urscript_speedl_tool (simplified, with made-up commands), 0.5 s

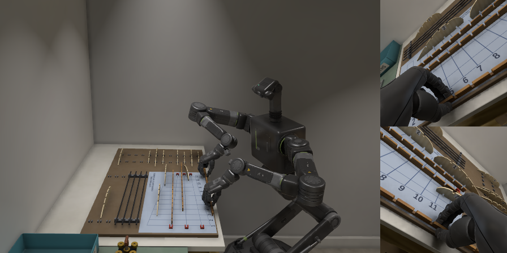R 110 788 1621, -6 100 0, -100 -6 -3, 2, tips 15 37 124, 24 54 125, 6 54 125, -10 40 65, -21 39 59. L 121 787 1332, -6 100 0, 100 6 3, 3, tips 15 -36 124, 24 -54 125, 6 -54 125, -10 -40 66, -21 -39 60. Base. Camera 820, 1 31 95, 100 -4 0

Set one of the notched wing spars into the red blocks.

right: speedl(in_tool([0.000, 0.001, -0.020, 0.00, 0.00, 0.00]), a=5)
right: rq_move(255)
right: set_thumb([0.000, 0.008, -0.002])
right: set_index([-0.001, -0.005, -0.002])
right: set_middle([-0.001, -0.006, -0.001])
right: set_ring([0.000, 0.000, -0.008])
right: set_little([0.002, 0.002, -0.007])
left: speedl(in_tool([0.002, -0.002, -0.021, 0.00, 0.00, 0.00]), a=5)
left: rq_move(255)
left: set_thumb([0.002, -0.016, -0.005])
left: set_index([-0.002, 0.010, -0.003])
left: set_middle([0.000, 0.008, -0.002])
left: set_ring([0.000, 0.000, -0.011])
left: set_little([0.001, -0.001, -0.010])
set_base([0.000, 0.000, 0.000])
